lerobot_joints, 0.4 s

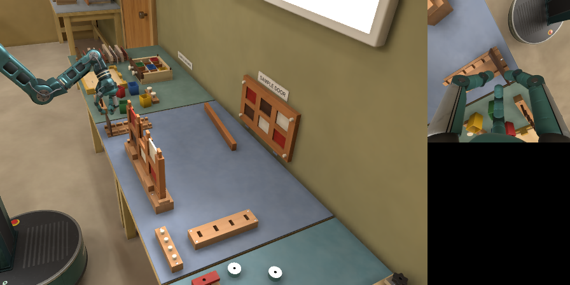R joints -19 24 95 -38 -105 -124, 498 81 120, -7 -1 -100, -61 79 4, 24, tips 0 -20 152, 18 10 153, -17 10 153. Torso joints 742. Base. Camera 473 -1402 939, 29 77 -57, 95 -32 4
{"j1.pos": -19.5, "j2.pos": 23.8, "j3.pos": 94.9, "j4.pos": -38.2, "j5.pos": -104.6, "j6.pos": -124.0, "grip.pos": 16, "thumb_x.pos": 0.0, "thumb_y.pos": -19.8, "thumb_z.pos": 152.5, "index_x.pos": 17.8, "index_y.pos": 10.3, "index_z.pos": 152.5, "middle_x.pos": -17.4, "middle_y.pos": 10.1, "middle_z.pos": 152.6, "t1.pos": 741.8, "forward.pos": 0.0, "left.pos": 0.0, "turn_left.pos": 0.0}

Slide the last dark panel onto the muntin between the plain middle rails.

{"j1.pos": -19.9, "j2.pos": 22.7, "j3.pos": 93.3, "j4.pos": -37.7, "j5.pos": -102.7, "j6.pos": -121.9, "grip.pos": 16, "thumb_x.pos": 0.0, "thumb_y.pos": -19.6, "thumb_z.pos": 152.4, "index_x.pos": 17.8, "index_y.pos": 9.7, "index_z.pos": 152.4, "middle_x.pos": -18.0, "middle_y.pos": 10.1, "middle_z.pos": 152.4, "t1.pos": 741.7, "forward.pos": 0.0, "left.pos": 0.0, "turn_left.pos": 0.0}
